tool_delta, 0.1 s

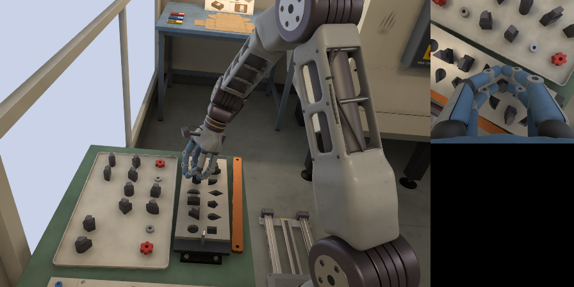R -3 627 770, -31 93 -19, -50 1 86, 0, tips 19 -8 146, 18 6 146, -18 14 146, -18 -14 146. Base. Camera 1518, 6 56 83, 100 -10 0

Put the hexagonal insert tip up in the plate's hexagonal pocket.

R500500500500500500521t500487501i500514500m500505500r500495501
